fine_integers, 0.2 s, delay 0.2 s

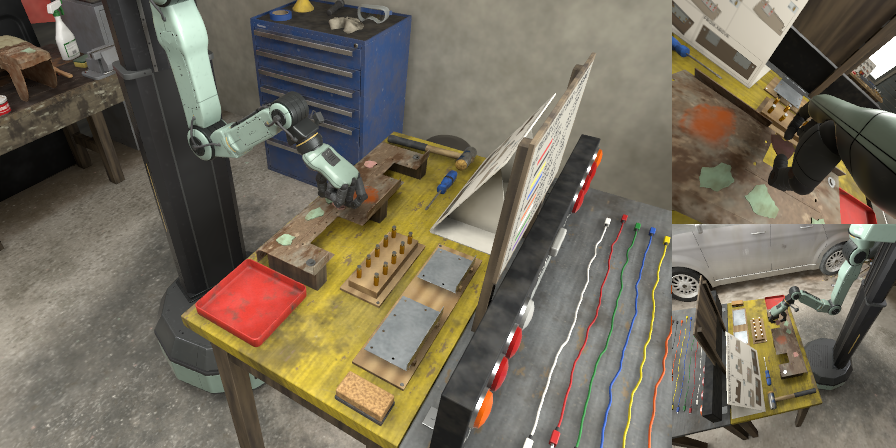R 498 162 909, -1 1 -100, 94 35 0, 18, tips 23 30 129, 23 81 131, 8 54 76, -14 51 67. Base. Camera 1271 -412 1628, -63 46 -63, 59 80 -1
49821,16167,90881,-17801,-25754,-28,1800,2288,3024,12900,2328,8074,13094,803,5394,7555,-1363,5149,6743,0,0,0

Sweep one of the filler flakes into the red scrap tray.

52884,7001,90816,-17976,-25715,45,284,2270,3466,12680,2422,7445,12858,805,5316,7616,-1358,5067,6793,10,0,3
